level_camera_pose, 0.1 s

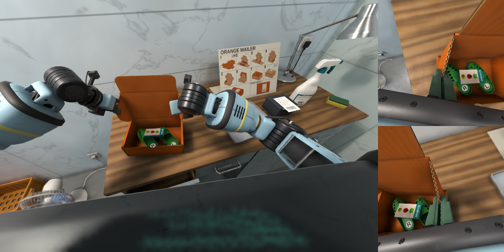R -29 373 408, -19 75 64, 96 0 29, 3. L -307 371 394, 8 89 46, 98 1 -18, 3. Base. Head -8 50. Camera 574, 0 77 64, 100 0 0
R493593352481575564596500529003 L423593348508589546598501482003 B500500500 E500500

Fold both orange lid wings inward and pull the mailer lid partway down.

R490595350489570571599499516000 L426594346502586552600500496000
